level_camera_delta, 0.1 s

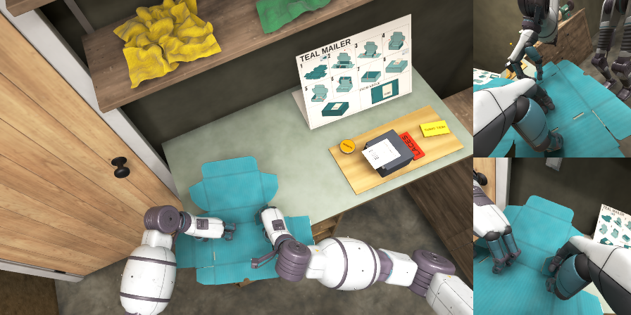R -73 1154 283, -24 96 13, -7 -15 99, 11, tips 22 46 151, 30 83 154, 6 73 154. L -246 1177 259, 0 100 1, -99 0 -10, 58, tips 21 -19 154, 30 -97 155, 6 -98 154. Base. Camera 1200, -13 90 42, 99 15 0

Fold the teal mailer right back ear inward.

R480513508502508490489t502520492i500486496m500493497 L500517499500500498497t500496499i501499500m500500500 B500500500
